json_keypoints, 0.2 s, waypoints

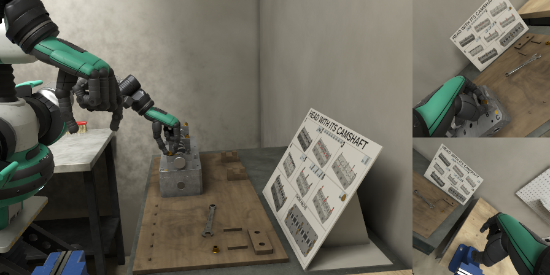R 347 -346 1215, 0 0 -100, 100 1 0, 30, tips 15 16 125, 15 78 126, 6 44 74, -10 40 66, -22 39 59. L 434 176 1010, 4 0 -100, -99 9 -4, 0, tips 16 -36 124, 16 -59 125, 6 -44 68, -10 -40 60, -21 -40 54. Base. Camera 492 -945 1341, 5 97 -26, 100 -6 -5
{"right": {"points": [347.4, -346.2, 1335.0, 322.2, -346.7, 1215.0, 372.5, -346.3, 1215.0], "thumb": [14.7, 15.5, 124.6], "index": [15.0, 77.8, 125.7], "middle": [6.2, 43.7, 73.9], "ring": [-9.8, 40.2, 65.8], "little": [-21.5, 39.2, 59.5]}, "left": {"points": [429.7, 175.9, 1129.5, 424.2, 177.4, 1009.2, 444.6, 175.4, 1010.0], "thumb": [15.7, -36.0, 124.2], "index": [16.2, -58.9, 125.0], "middle": [6.3, -44.0, 67.7], "ring": [-9.6, -39.8, 59.5], "little": [-21.2, -40.0, 54.2]}, "base": [0.0, 0.0, 0.000]}

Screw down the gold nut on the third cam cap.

{"right": {"points": [347.5, -346.2, 1335.7, 322.8, -346.7, 1215.6, 373.1, -346.6, 1215.8], "thumb": [14.7, 15.6, 124.6], "middle": [6.1, 44.0, 74.1], "ring": [-9.8, 40.2, 66.0], "little": [-21.4, 39.3, 59.5]}, "left": {"points": [431.8, 181.9, 1129.3, 428.8, 184.8, 1009.0, 441.8, 169.6, 1009.9], "thumb": [16.1, -48.7, 120.2], "index": [17.9, -47.8, 121.2], "middle": [6.3, -44.0, 63.3], "ring": [-9.5, -41.0, 56.4], "little": [-21.3, -41.4, 51.2]}, "base": [-0.2, 0.0, 0.000]}
